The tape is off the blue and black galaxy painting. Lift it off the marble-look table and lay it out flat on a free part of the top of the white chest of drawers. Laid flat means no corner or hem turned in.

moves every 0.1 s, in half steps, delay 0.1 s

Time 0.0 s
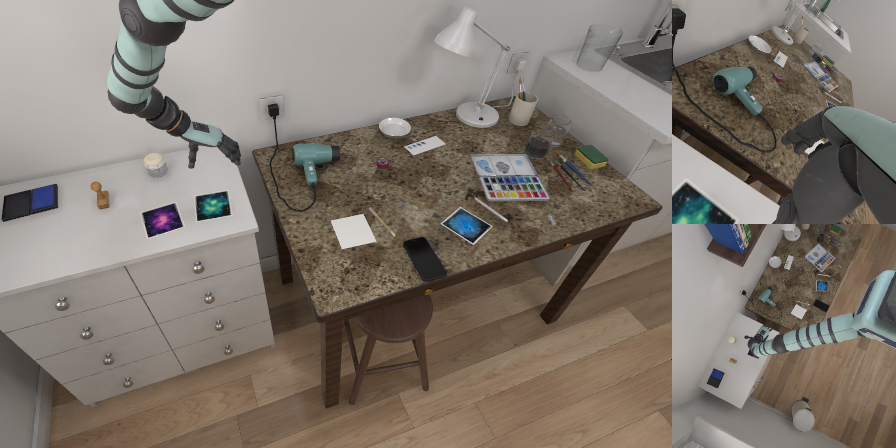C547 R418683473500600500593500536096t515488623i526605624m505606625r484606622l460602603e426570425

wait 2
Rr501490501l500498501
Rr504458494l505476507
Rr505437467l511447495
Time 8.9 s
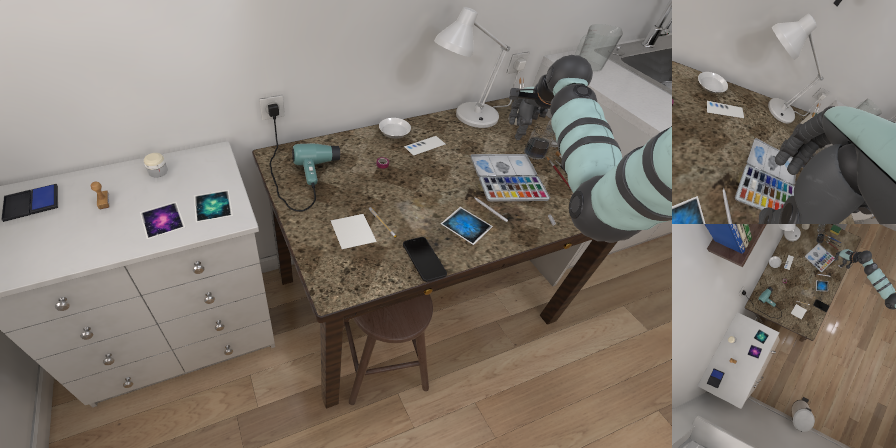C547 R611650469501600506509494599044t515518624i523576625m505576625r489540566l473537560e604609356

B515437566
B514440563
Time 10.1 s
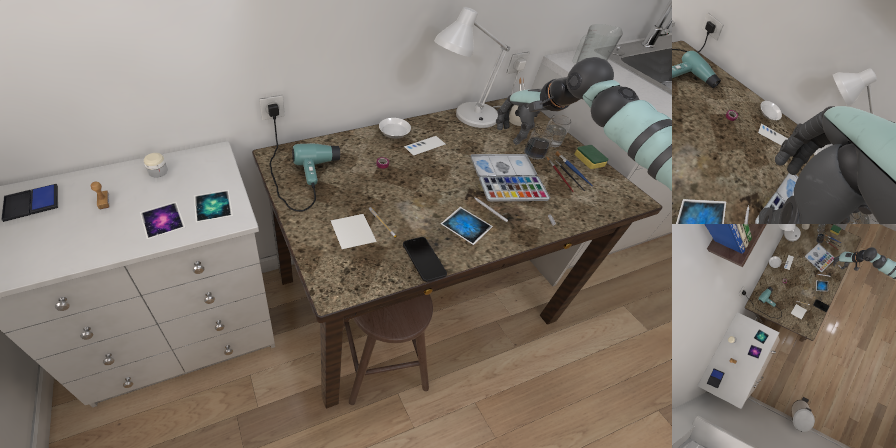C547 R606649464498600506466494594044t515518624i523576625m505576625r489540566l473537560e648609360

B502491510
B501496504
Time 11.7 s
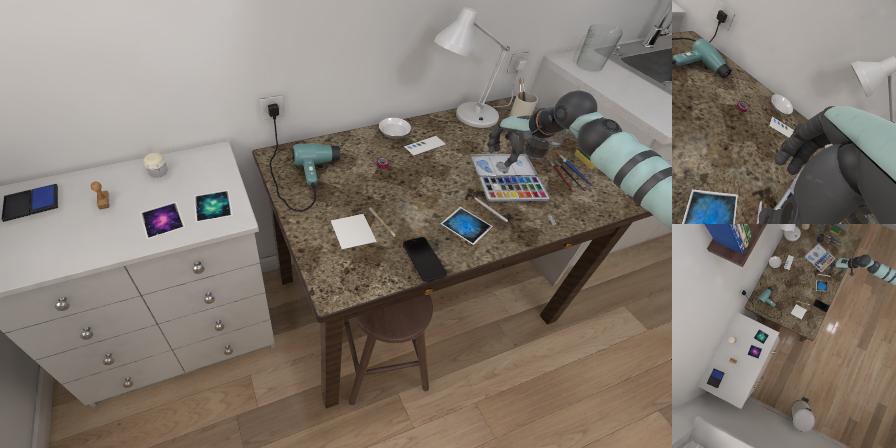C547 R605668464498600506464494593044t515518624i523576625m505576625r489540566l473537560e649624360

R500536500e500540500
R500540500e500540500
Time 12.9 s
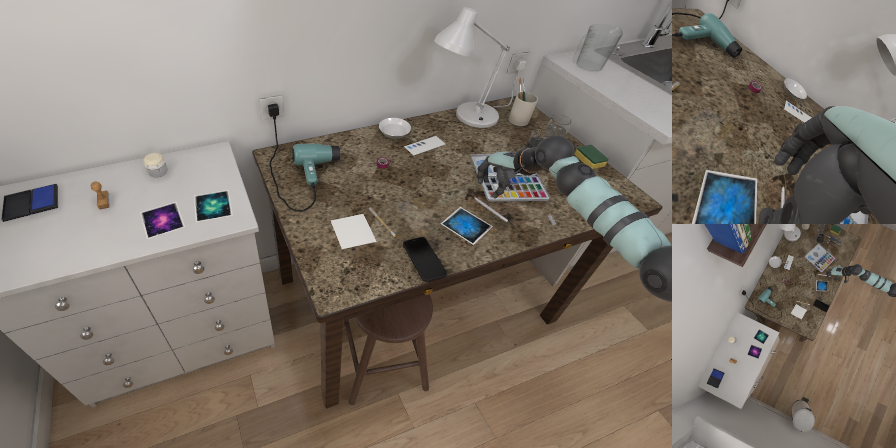C547 R605694464498600506464494593044t515518624i523576625m505576625r489540566l473537560e649651360

R500538500e500540500
R500540500e500540500
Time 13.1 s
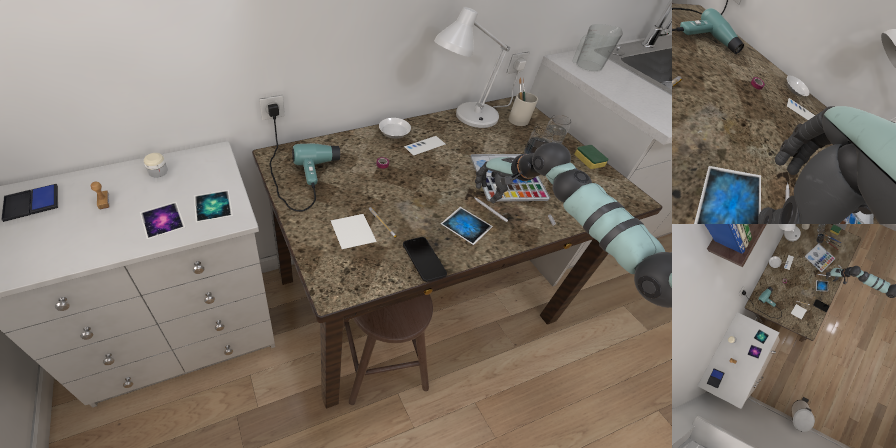C547 R605699464498600506464494593044t515518624i523576625m505576625r489540566l473537560e649655360

R500540500e500540500
R500540500e500540500
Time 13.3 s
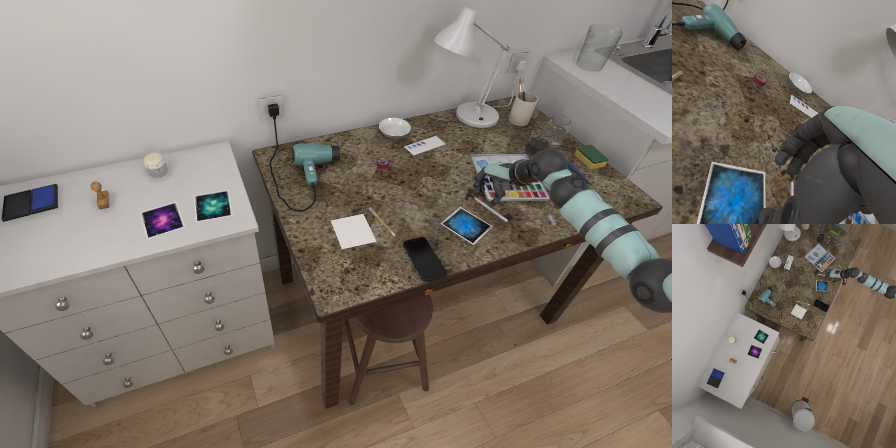C547 R605705464498600506464494593044t515518624i523576625m505576625r489540566l473537560e649662360

R500540500e500540500
R500538500e500540500
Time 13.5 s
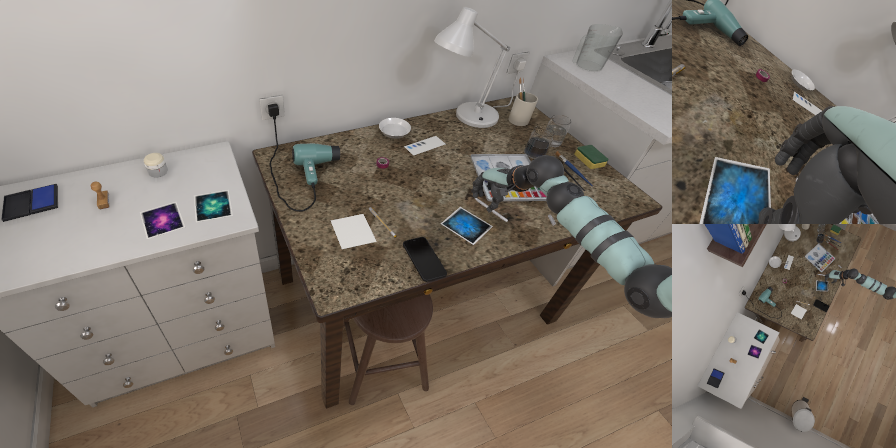C547 R605709464498600506464494593044t515518624i523576625m505576625r489540566l473537560e649667360

R500538500e500540500
R500538500e500540500
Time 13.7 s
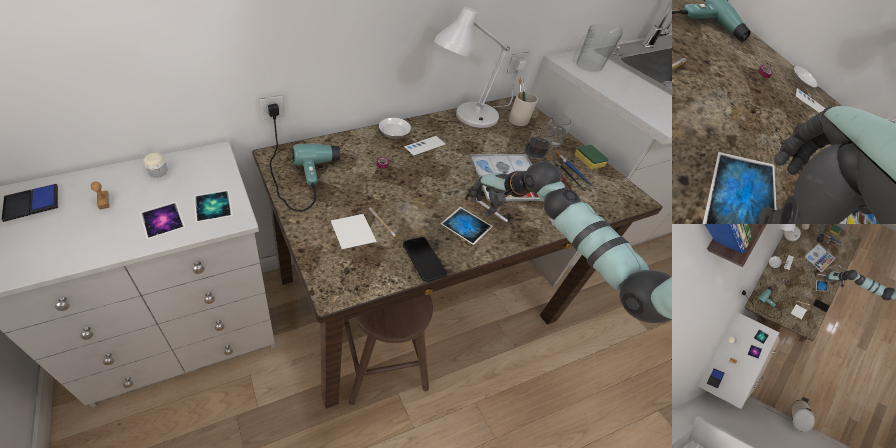C547 R605713464498600506464494593044t515518624i523576625m505576625r489540566l473537560e649671360

R500538500e500540500
R500532500e500540500
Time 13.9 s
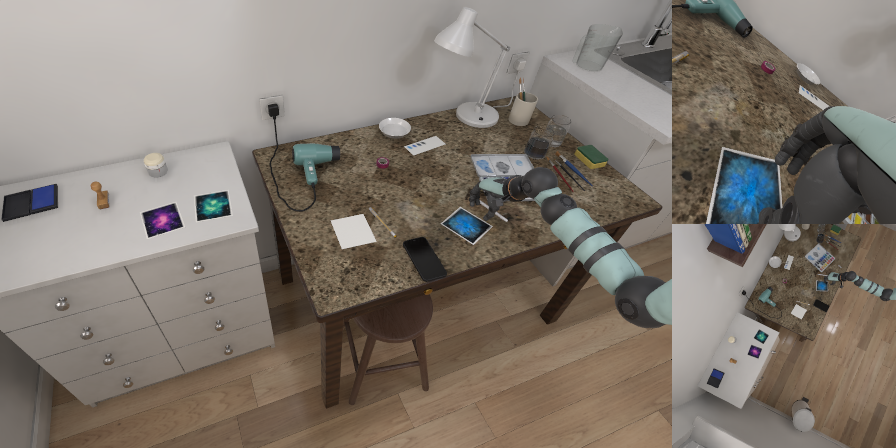C547 R605717464498600506464494593044t515518624i523576625m505576625r489540566l473537560e649673360

R500524500e499536501
R500516500e500522500
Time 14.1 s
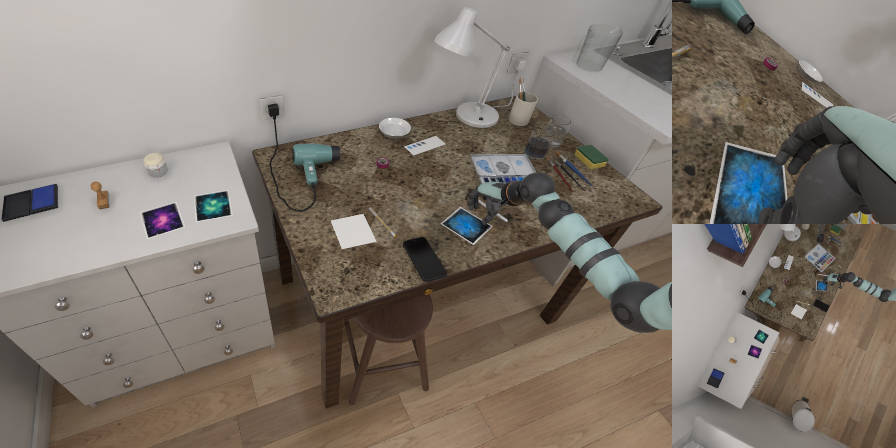C547 R605720464498600506464494593044t515518624i523576626m505576625r489540566l473537560e649678360

R500508500e500508500
hold
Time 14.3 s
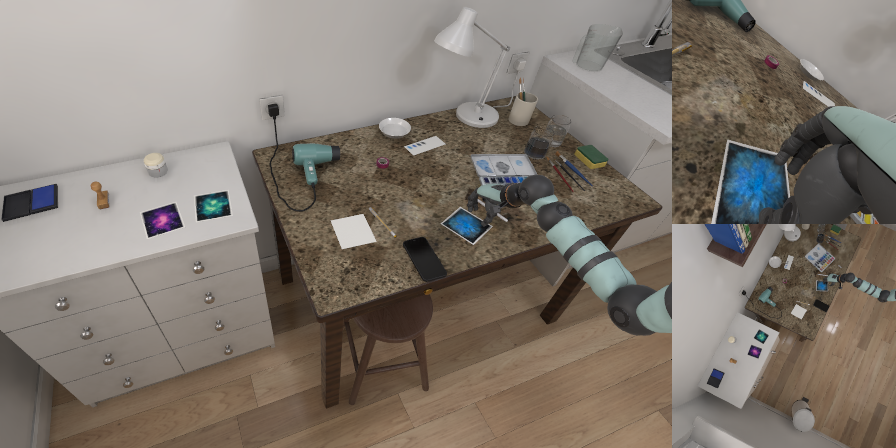C547 R605721464498600506464494593044t515518624i523576625m505576625r489540566l473537560e649681360

hold
R498522510493488495500
R497544517485476492500
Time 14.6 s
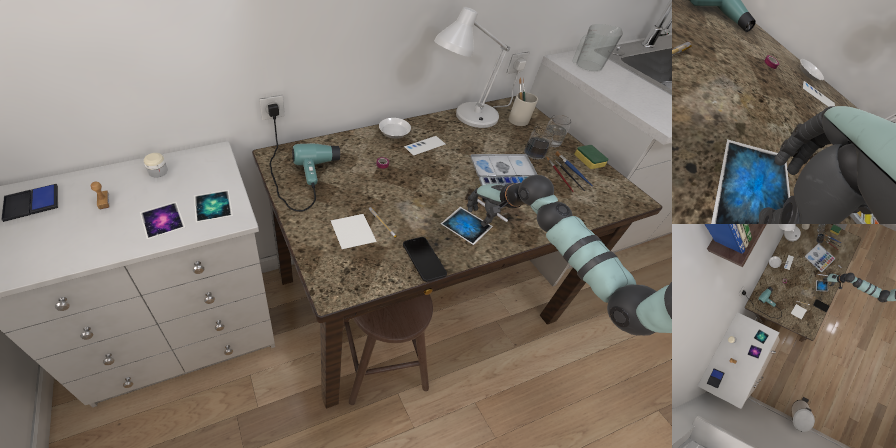C547 R605722464498600505463494593044t515518624i523576625m505576625r489540566l473537560e649680362

R499548523483474494500
R501546516483476494500
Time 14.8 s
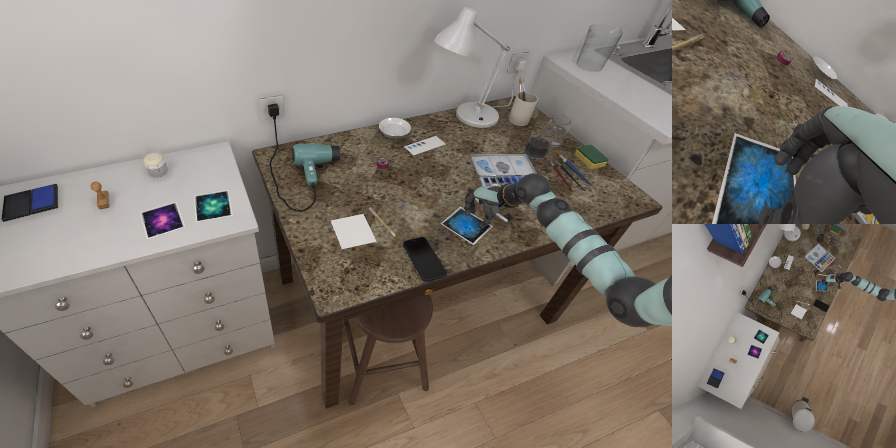C547 R605726466501600501456500590044t515518624i523576625m505576625r489540566l473537560e649678366

R500542508490484495500
R500536503
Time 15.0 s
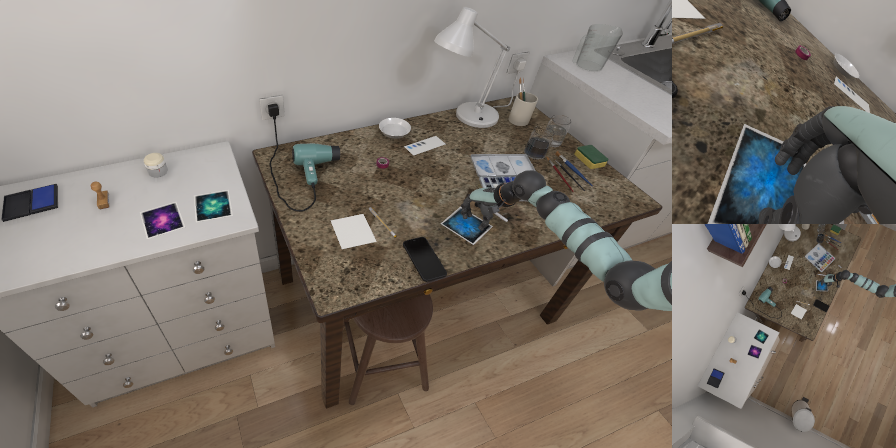C547 R605732468504600493447508584044t515518624i523576625m505576625r489540566l473537560e649673374

R500530497
R500520497
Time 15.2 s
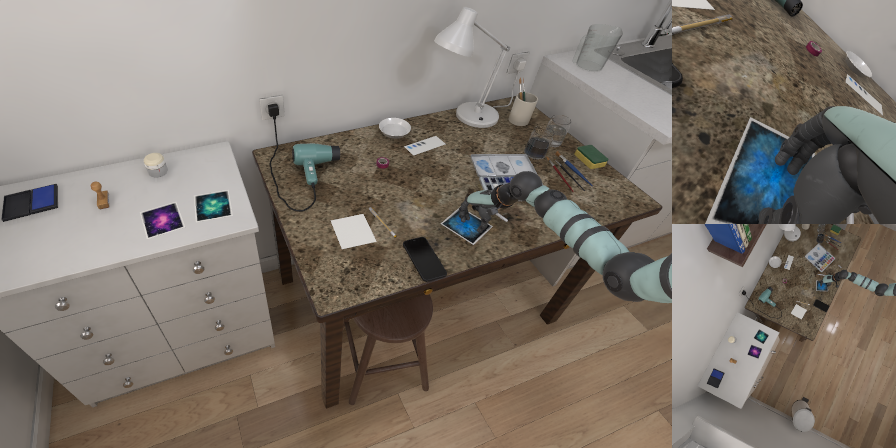C547 R605736468505600493446508584044t515518624i523576625m505576625r489540566l473537560e649673374

R502510490500504500500
R509510475499508499500
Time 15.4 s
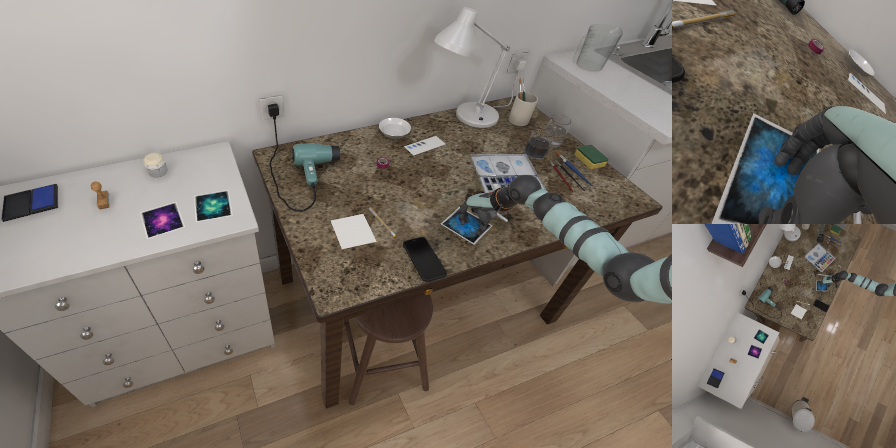C547 R605737468504600494446507584042t515518624i523574625m505575625r489540566l473537560e649673373

R513510458499514499500m500501500
R516510444497518500500
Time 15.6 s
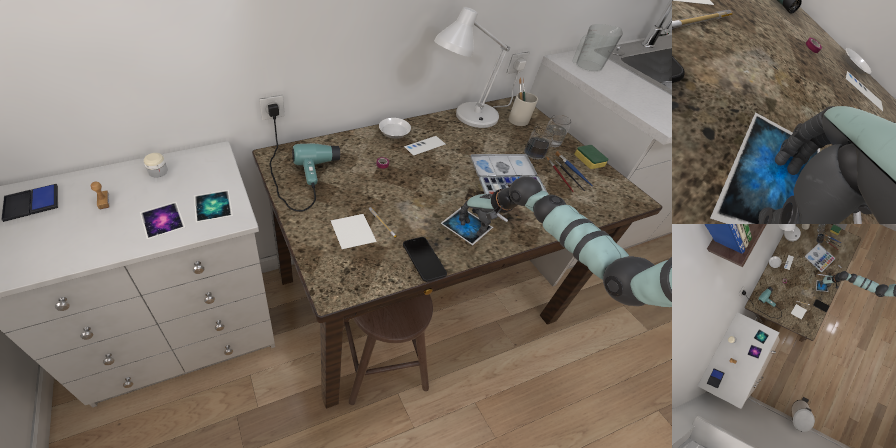C547 R606737466504600494449507586044t515518624i523578625m505576625r489540566l473537560e650677368

R523510430497522500500
R526510425499526499500
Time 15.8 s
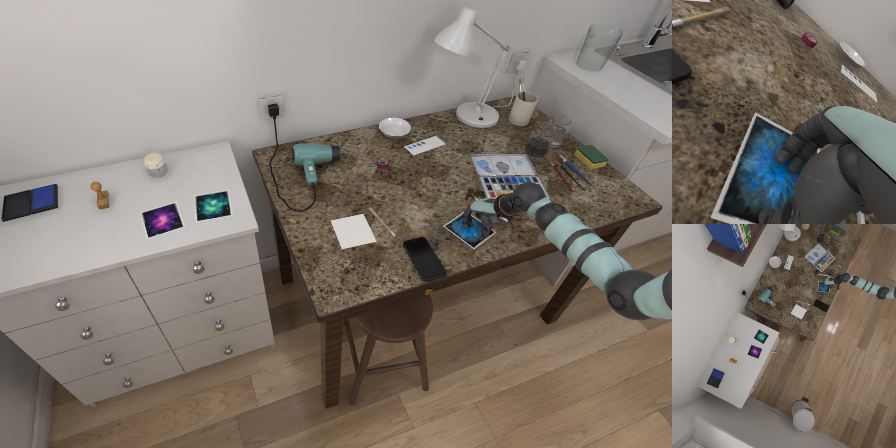C547 R607737461503600494454507588045t515518624i523578625m505576625r489540566l473537560e650679365

R526510419497526497500i500498500
R526510422496526498500i500497500
